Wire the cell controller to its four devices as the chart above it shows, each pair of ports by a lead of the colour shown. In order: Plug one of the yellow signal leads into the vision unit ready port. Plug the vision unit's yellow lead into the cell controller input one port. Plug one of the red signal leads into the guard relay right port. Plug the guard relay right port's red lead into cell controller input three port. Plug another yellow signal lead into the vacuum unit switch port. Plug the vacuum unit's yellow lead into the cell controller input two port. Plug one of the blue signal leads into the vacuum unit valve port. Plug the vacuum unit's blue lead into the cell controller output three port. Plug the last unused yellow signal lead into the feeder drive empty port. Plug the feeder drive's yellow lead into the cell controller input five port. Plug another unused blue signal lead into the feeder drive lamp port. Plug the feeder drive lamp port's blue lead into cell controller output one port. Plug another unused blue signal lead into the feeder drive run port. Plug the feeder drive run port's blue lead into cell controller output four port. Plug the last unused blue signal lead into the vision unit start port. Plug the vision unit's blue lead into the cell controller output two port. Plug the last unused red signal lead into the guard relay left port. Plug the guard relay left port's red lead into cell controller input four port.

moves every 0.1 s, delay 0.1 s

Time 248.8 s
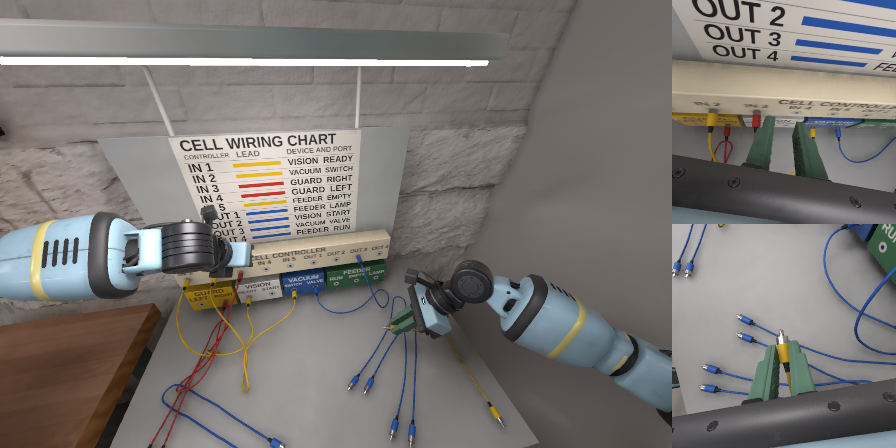C534 R534629328443582508514500599012e623588273 L442599355499574567600500501021e376545281 E500534

R481494520500530500500
R480495521500530500500
R481500521499530500500
R483507521500531500500
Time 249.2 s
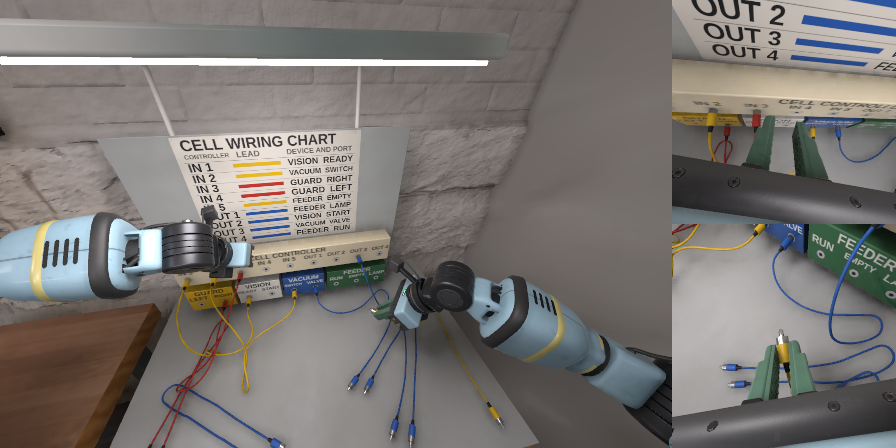C534 R525627337453582532556500583012e615592278 L442599355499574567600500501021e376545281 E500534

R489520518500531500500
R494531516500530500500
R498538520500529500500
R499539527499529500500
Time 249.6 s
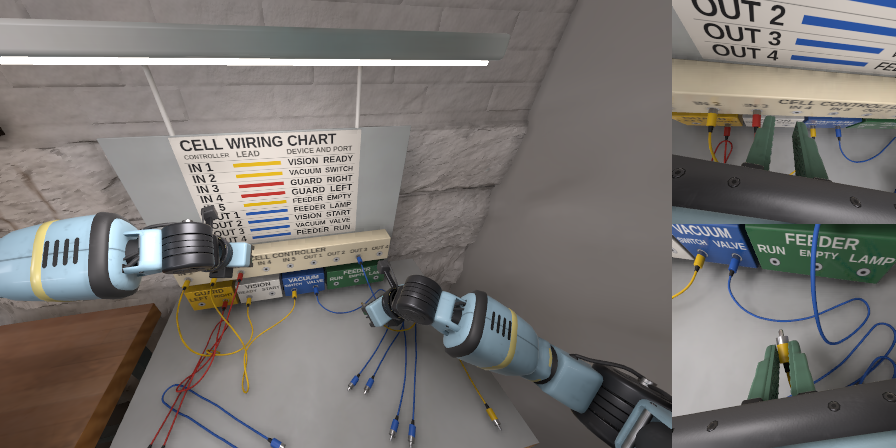C534 R522638346471582550586500550012e603603279 L442599355499574567600500501021e376545281 E500534

R497529540499526500500
R495517549500522499500
R494507544500514499500
R496502531500506500500
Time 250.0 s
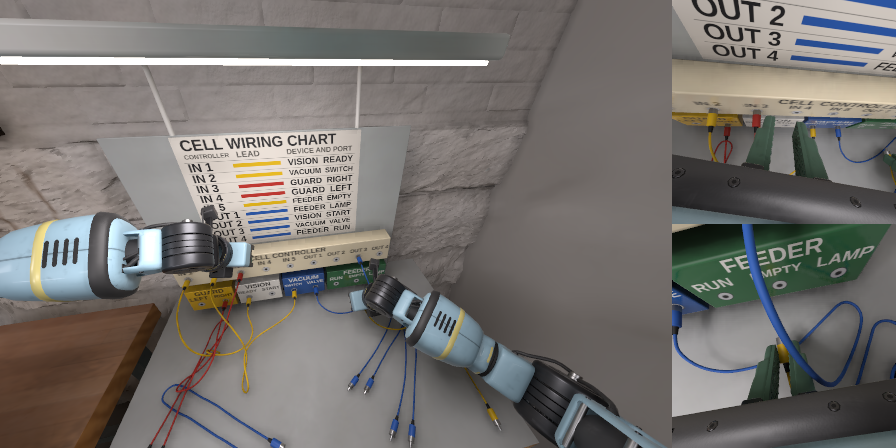C534 R519647364488582556598500521012e585606285 L442598355499574567600500501021e376545281 E500534

R499500516
R500500505
hold
hold
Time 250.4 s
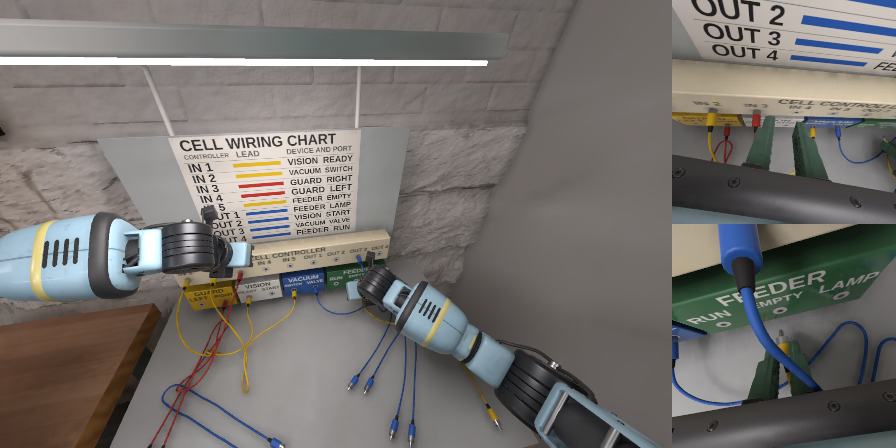C534 R519646369489582557598500520012e583606287 L442598355499574567600500501021e376545281 E500534

hold
hold
R501500509498500499500
R501500518498501499500
R499499518
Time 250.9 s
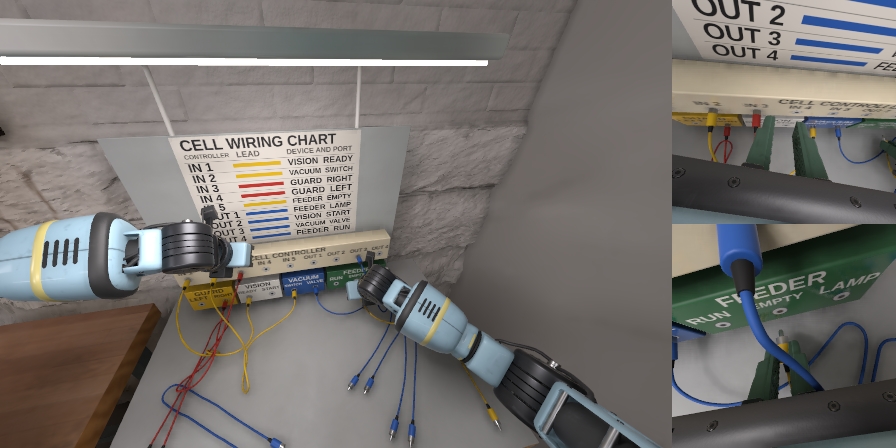C534 R519647371489582556598499519012e580604289 L442598355499574567600500501021e376545282 E500534

R497499515
R497499513e492491510
R496498515
R496498516
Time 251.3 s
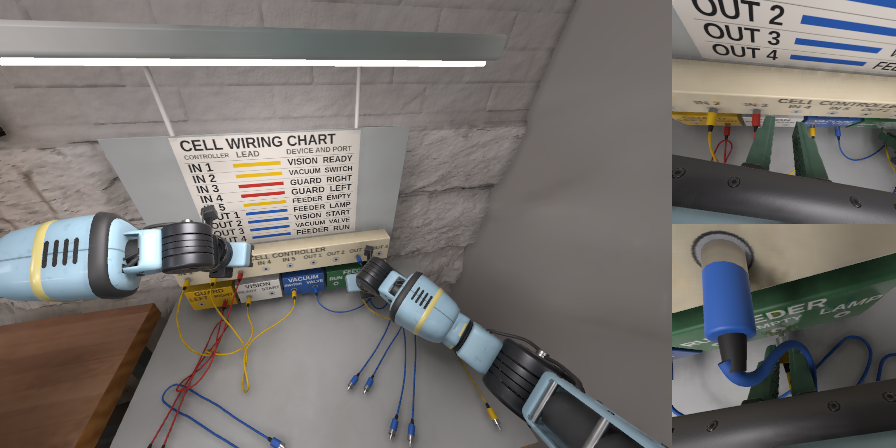C534 R519647376490583555598500519012e578602292 L442598355499574567600500501021e376545282 E500534

hold
hold
hold
R498498506
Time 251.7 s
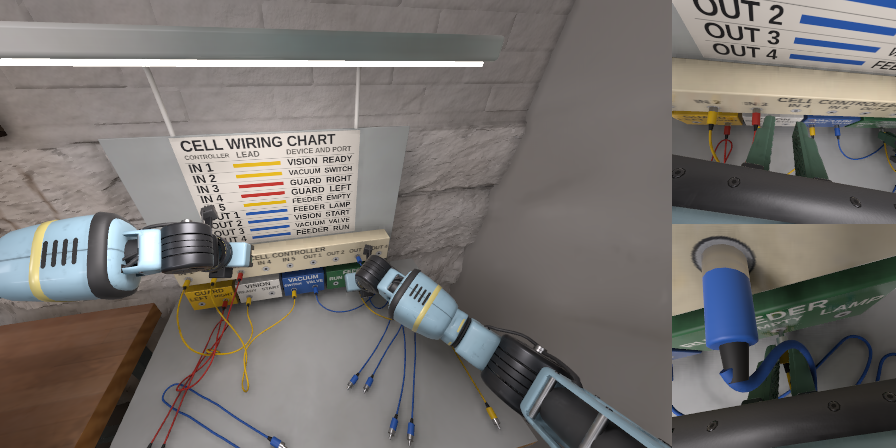C534 R518647376490584554598500518012e578602292 L442598355499574567600500501021e375545282 E500534

R500498497
R500501486
R499500480
R499499486
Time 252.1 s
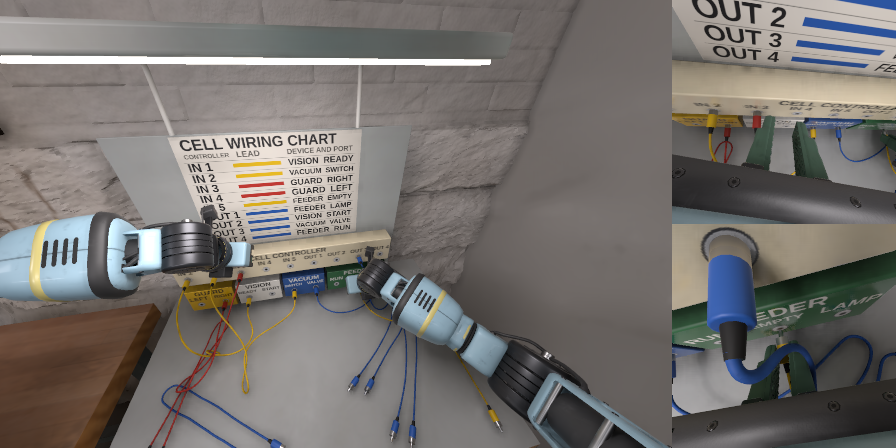C535 R519646371489582556598500519012e582604288 L442599355499574567600500501021e376545281 E500534

hold
hold
hold
hold
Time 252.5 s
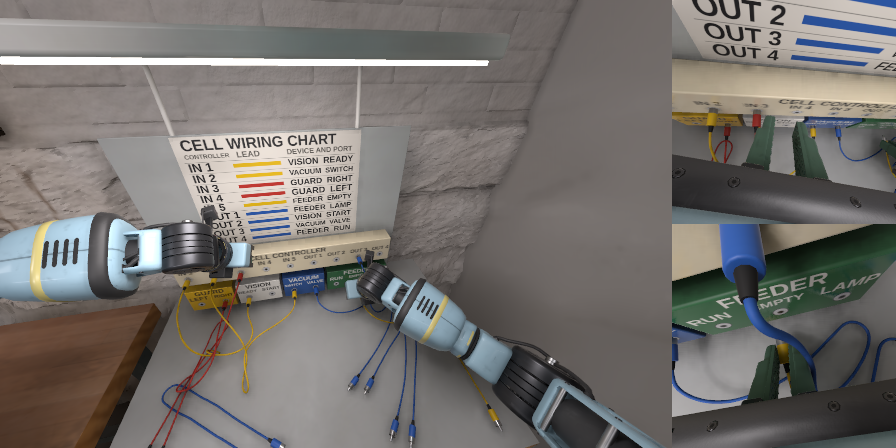C534 R519647369490583555598499519012e582604288 L442599355499574567600500501021e376545281 E500534

hold
hold
hold
R500500508
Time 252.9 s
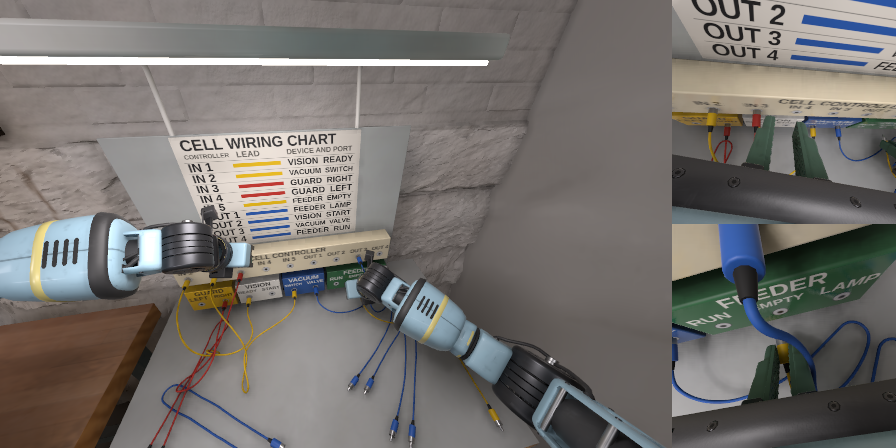C534 R519646369490583555598499519012e582604288 L442599355499574567600500501021e376545281 E500534

R500500516500499501500
R499499517
R499500514
R498499513
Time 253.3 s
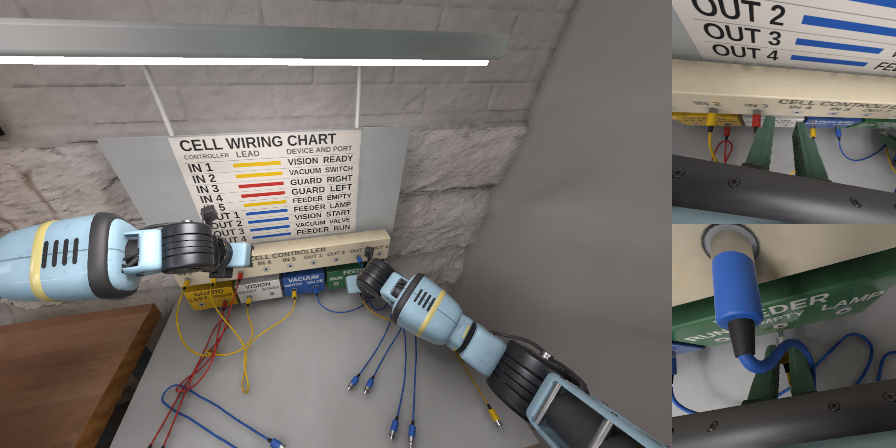C534 R518647374489582555598500520012e579603290 L442598355499574567600500501021e376545281 E500534

R497499513
R497499512
hold
hold
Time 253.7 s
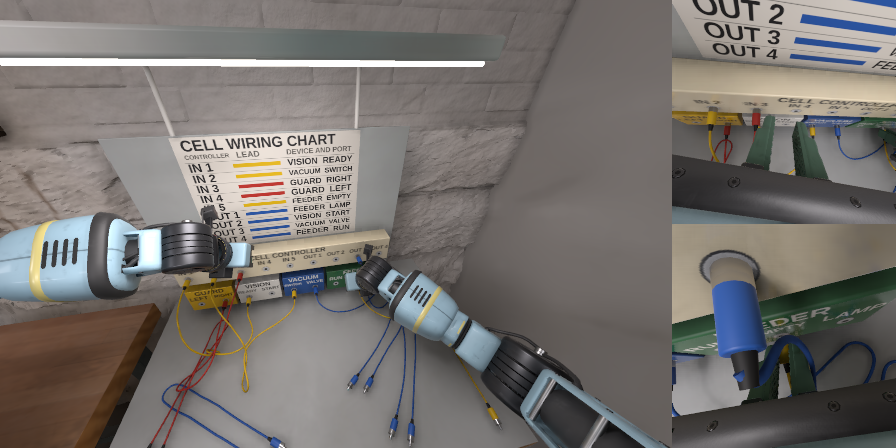C534 R518647377489581557598500519013e578603291 L442598355499574567600500501021e376545282 E500534

hold
hold
hold
hold
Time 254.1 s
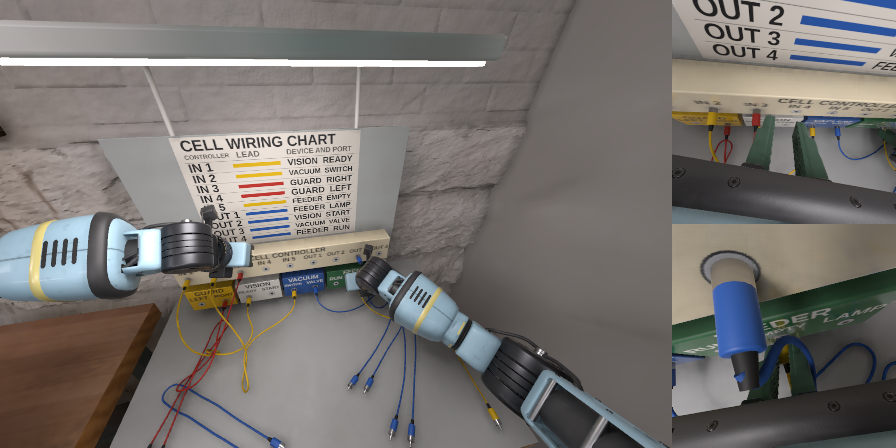C534 R518647377489581557598500519013e578603291 L442598355499574567600500501021e376545282 E500534

R499500504498500500515
R500499499499500500513
R502492490499500500500
R504486479498498500500
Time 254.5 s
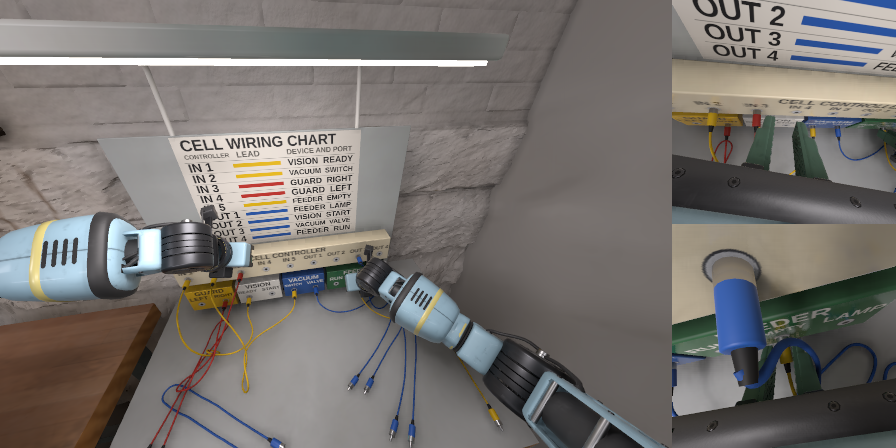C534 R518646375488580558598500519026e581604289 L442598355499574567600500501021e376545281 E500534

R506482462498492499500e532500489
R508482449498485499500
R506472453498478499500
R503462464497474499495
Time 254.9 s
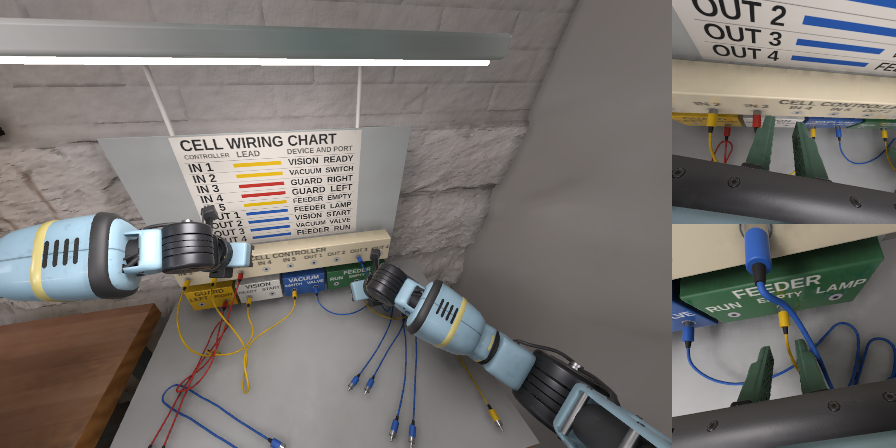C534 R521638358480581555594500534026e596603284 L442599355499574567600500501021e376545281 E500534

R501456479498472499500
R501459488498470499500
R508467487498469499500
R517479482498468498500
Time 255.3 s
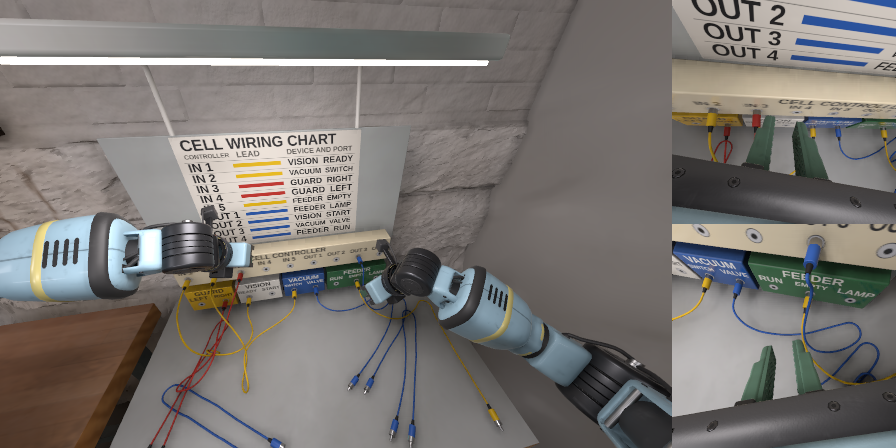C534 R522621350461583540572500570021e607592285 L442599355499574567600500501021e376545281 E500534

R521493478499468498500
R522502477499468499500
R522507478499469498500
R522508479499469498500
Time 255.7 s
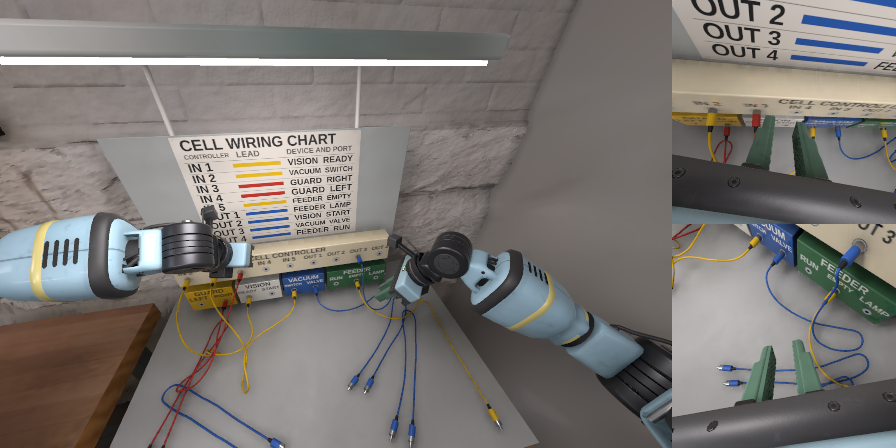C534 R531619340450585517532500595021e616587281 L442599355499574567600500501021e376545281 E500534

R521509479500469498500
R521509480500469498500
R521508480500468498500
R521508480500468498500
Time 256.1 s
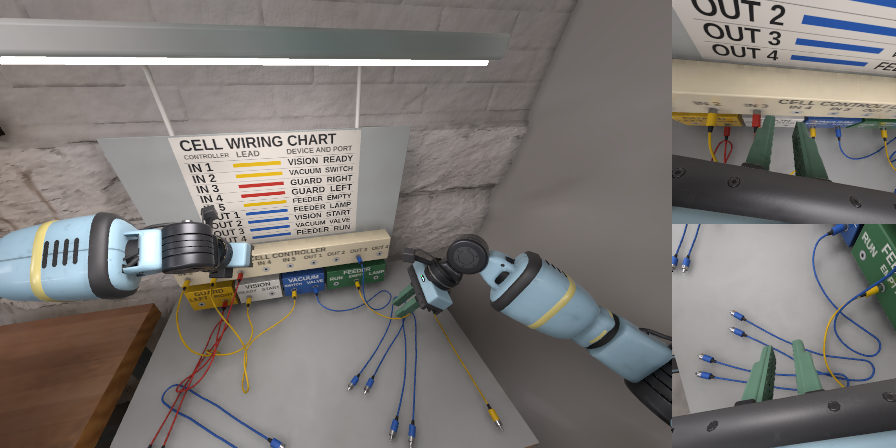C534 R541622332450586493486500599021e620585279 L442599355499574567600500501021e376545281 E500534

R522508480501469497500
R523508480501469497500
R524509480501469498500
R525509480501469499500
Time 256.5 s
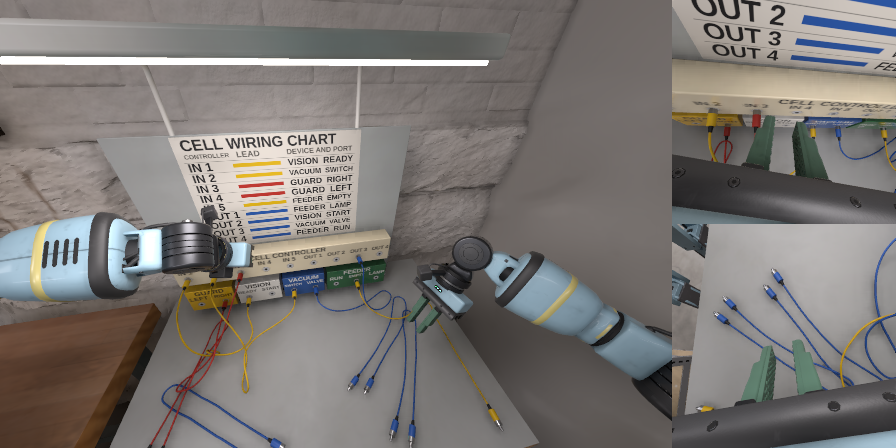C534 R551626323461588472443500582021e621584279 L442599355499574567600500501021e376545281 E500534

R527509479502469498500
R529510478502469498500
R531511477502469498500
R533512476502469499500
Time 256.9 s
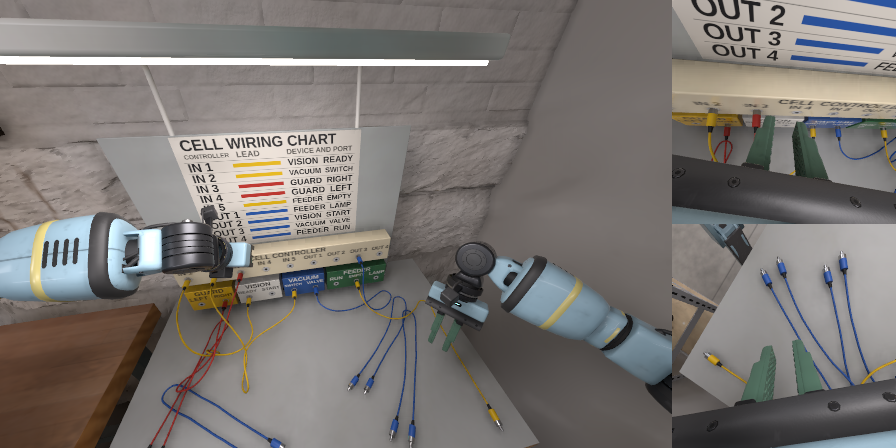C534 R563630314478589460412500548021e624583276 L442599355499574567600500501021e376545281 E500534

R538513473502470499500e518491483
R542516470502472499500e521489477
R543523469501475499500e521491473
R539530472501478499500
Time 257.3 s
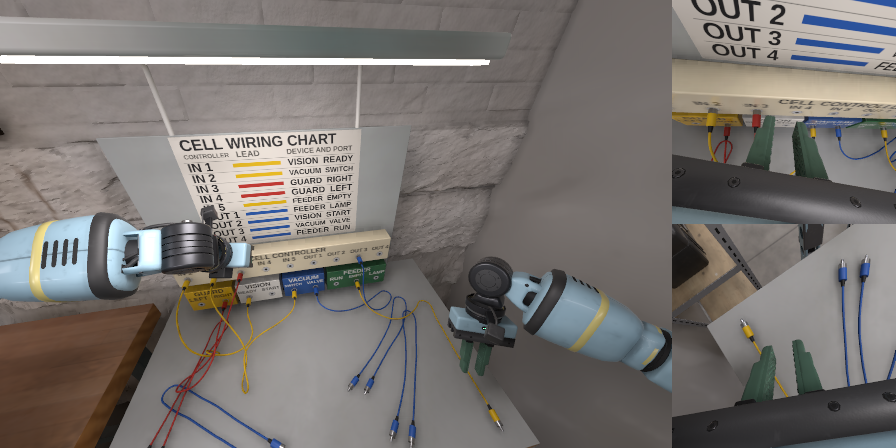C534 R580636302497590457400500506021e633579266 L442598355499574567600500501021e376545281 E500534

R525532482501485500500
R510527493501493500500
R503516499
R500505500500499500500
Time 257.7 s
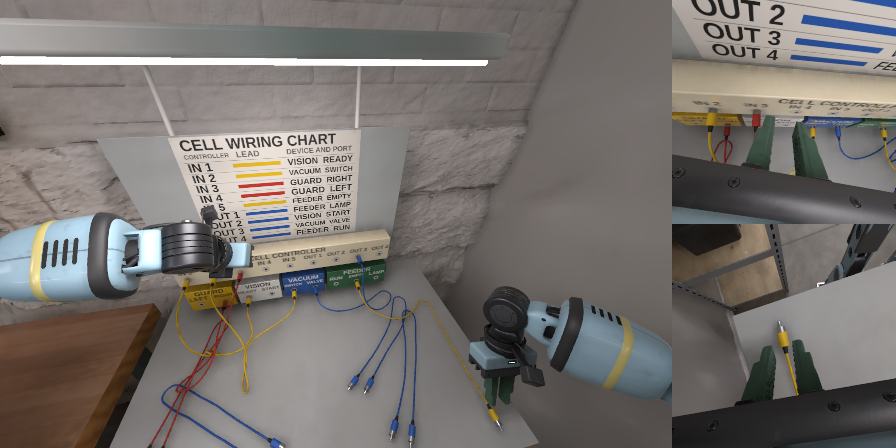C534 R589649295505591458401500488021e634580262 L442598355499574567600500501021e376545281 E500534

hold
hold
R502510494
R503519488500499499500
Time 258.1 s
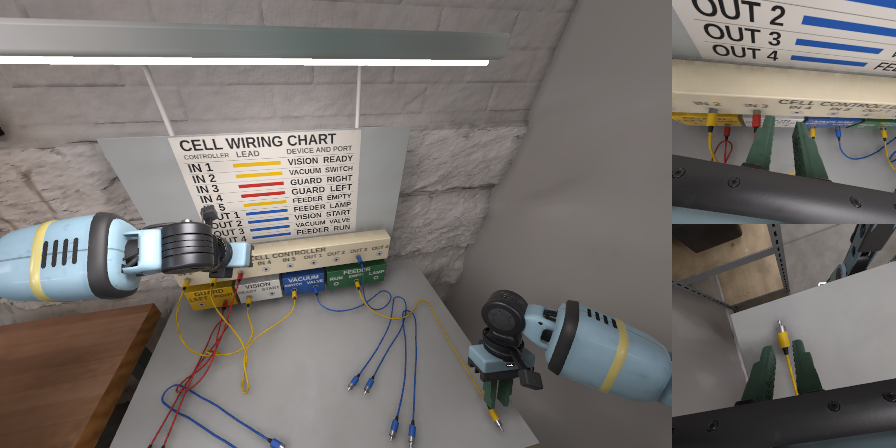C534 R589649295505591458401500487021e635580261 L442598355499574567600500501021e376545281 E500534

R503521489
R501516496
R500509499
hold
